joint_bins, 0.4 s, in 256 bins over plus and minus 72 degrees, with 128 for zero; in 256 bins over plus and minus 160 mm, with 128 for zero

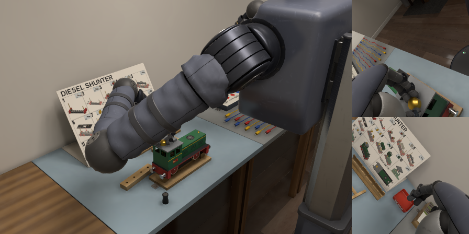R joints 52 85 -57 130 67 -55 31, 440 -300 333, 0 0 -100, 94 34 0, 78, tips 15 0 124, 24 93 126, 7 93 126, -10 40 66, -21 39 59. L joints 41 35 -59 99 87 -79 -70, 402 81 168, 0 -2 -100, 48 88 -2, 15, tips 16 -32 124, 23 -62 125, 6 -61 125, -10 -43 56, -22 -41 51. Torso joints 820. Base. Camera -257 766 774, 58 -66 -48, -75 -66 0

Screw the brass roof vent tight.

128 128 128 128 128 128 128 207 128 128 128 128 128 128 128 128 128 128 128 128 128 128 128 144 110 113 107 133 93 74 1 128 128 128 128 128 128 128 128 128 128 128 128 128 128 128 128 128 128 128
